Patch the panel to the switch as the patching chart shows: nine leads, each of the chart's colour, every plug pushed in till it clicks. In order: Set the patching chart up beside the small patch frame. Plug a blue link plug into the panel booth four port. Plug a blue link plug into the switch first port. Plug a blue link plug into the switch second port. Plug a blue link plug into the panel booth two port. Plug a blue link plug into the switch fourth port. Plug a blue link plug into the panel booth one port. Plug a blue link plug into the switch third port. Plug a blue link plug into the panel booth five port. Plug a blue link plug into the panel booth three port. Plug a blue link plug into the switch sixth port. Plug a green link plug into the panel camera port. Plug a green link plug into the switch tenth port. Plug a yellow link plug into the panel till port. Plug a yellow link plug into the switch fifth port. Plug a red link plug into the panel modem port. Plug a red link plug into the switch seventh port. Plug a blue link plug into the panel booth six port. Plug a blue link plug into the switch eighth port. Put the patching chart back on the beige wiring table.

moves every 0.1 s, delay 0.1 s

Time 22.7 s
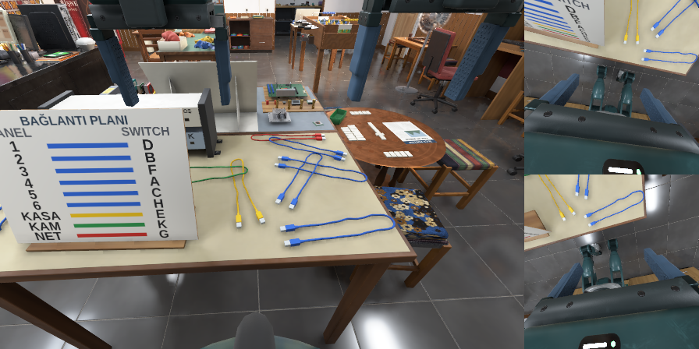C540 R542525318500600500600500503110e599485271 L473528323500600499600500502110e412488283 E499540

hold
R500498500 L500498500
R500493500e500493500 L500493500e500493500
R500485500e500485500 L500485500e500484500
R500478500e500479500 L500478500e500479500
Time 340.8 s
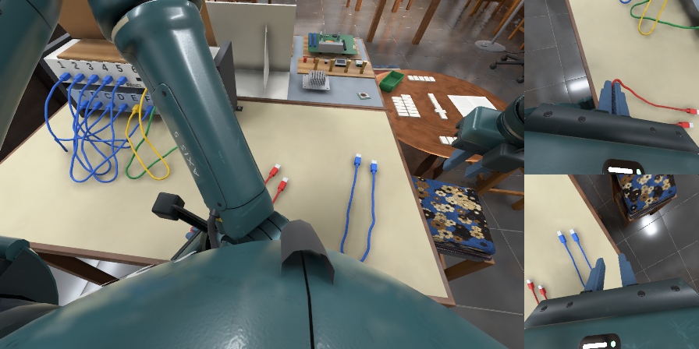C553 R591580318513595527589501454025e633528246 L469596292445574539557499582004e468497309 E508552

R504497502502500498500 L497536494500498499500e503551521
R501500501 L498534495500498500500e498552520
L499525497e497539513
L499516498500499500516e497524507
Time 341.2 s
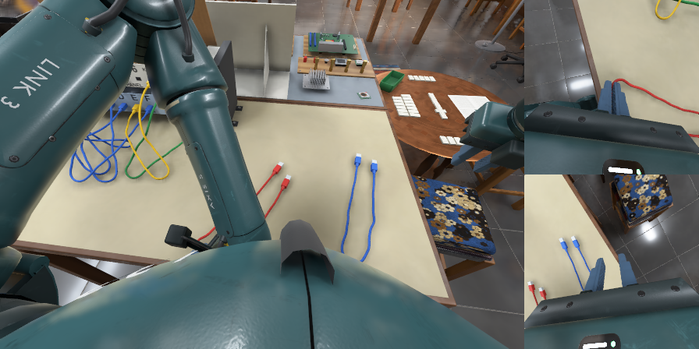C553 R593578319516594530589500454025e633528244 L468610289444574537555500584004e472517316 E508552

R500500500 L499507499e498509503
Le499502501
hold
L498499498
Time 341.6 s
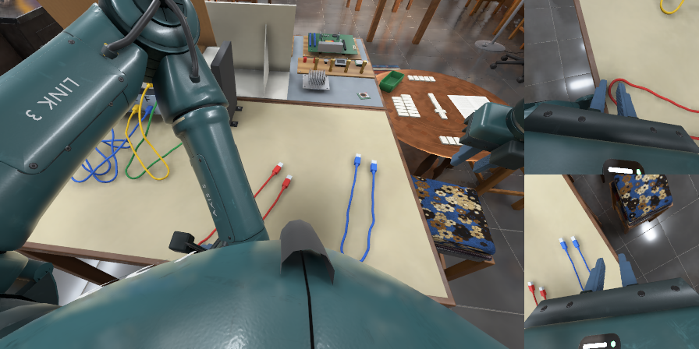C553 R593578319516594530589500454025e633528244 L468613289444574537554499584019e471523318 E508552

L499491498
L500481500
L500475500
L499475500
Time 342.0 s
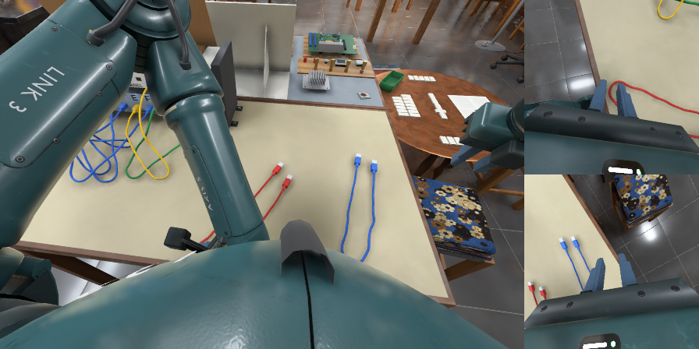C553 R593578319516594530589500454025e633528244 L468608289444574537554499584020e469520318 E508552

L500481500
L500488500
L500495500
hold
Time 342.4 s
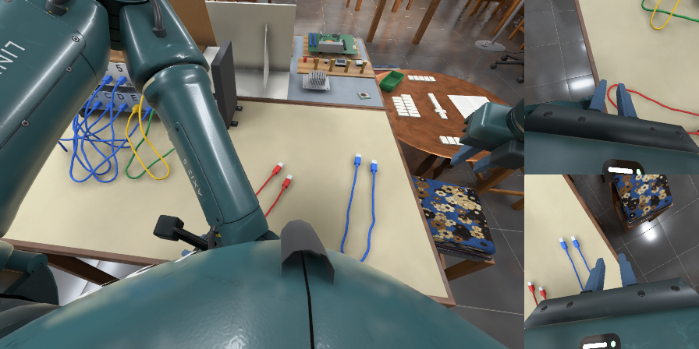C553 R593578319516594530589500454025e633528244 L468601289444574537555499584020e466514318 E508552

hold
L502497501
L504494502
L504493502
L502495501
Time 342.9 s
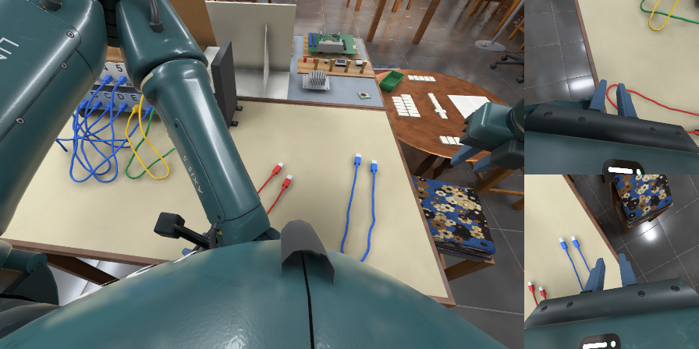C553 R593578319516594530589500454025e633528244 L469599289444574537554499584020e465512317 E508552

hold
L500499500
hold
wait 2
B499504500
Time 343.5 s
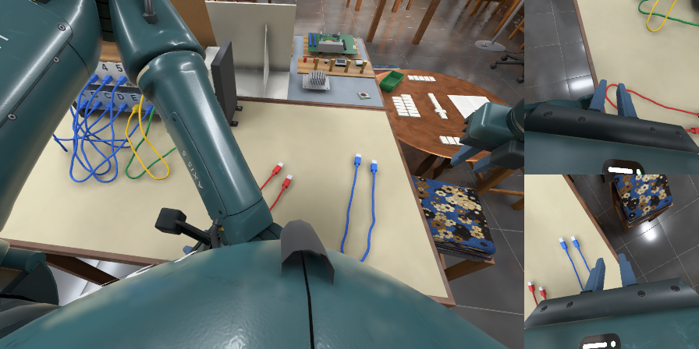C553 R593578319516594530589500454025e633528244 L469598290444574537554499584020e465511317 E508552

B498510500
B496516501
B494522501
B493528501
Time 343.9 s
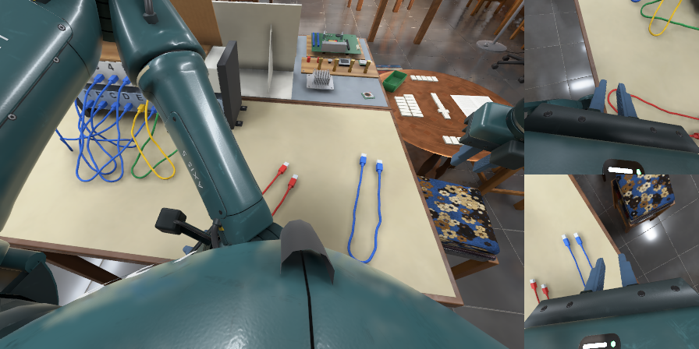C553 R593578319516594530589500454025e634528244 L469598290444574537554499584020e466511317 E508552

B492532501
B491534502
B491535502
B491535502
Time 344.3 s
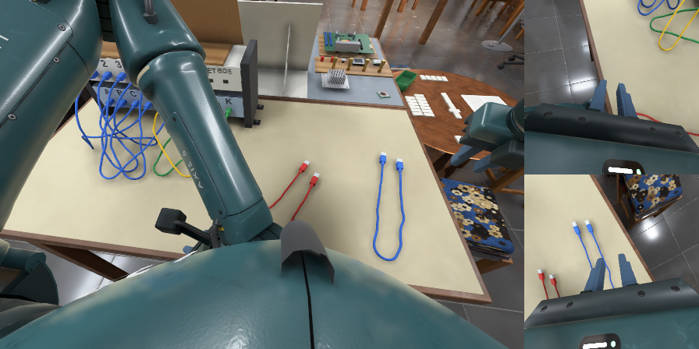C553 R593578319516594530589500454025e635528244 L469598290444574537554499584020e467511317 E508552

B491534502
B492532501
B494527501
B495522501
